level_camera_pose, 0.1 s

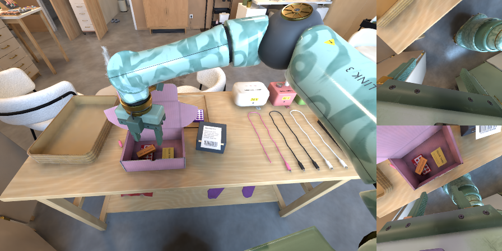R -118 369 291, 0 100 0, 98 0 -22, 60. L -418 323 93, 0 100 -1, 71 0 -71, 110. Base. Head -15 47. Camera 578, 0 73 68, 100 0 0
R471592323500600500598500478060 L396581273500600499571500429110 B500500500 E500500

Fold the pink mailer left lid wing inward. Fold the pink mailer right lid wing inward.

B489537466
